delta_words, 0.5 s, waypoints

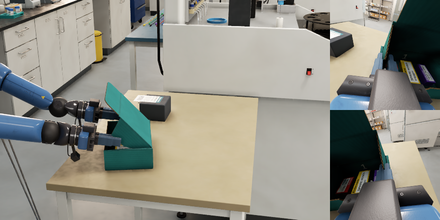R -162 644 1364, 98 18 5, 5 1 -100, 2. L -176 642 1586, 99 17 4, 4 0 -100, 16. Base. Camera 746, 0 37 93, 100 1 0

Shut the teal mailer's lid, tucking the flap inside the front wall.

R down 1 away 1 tipaway 0 close 2 L left 60 up 30 near 30 tipleft 1 open 42 B500501500
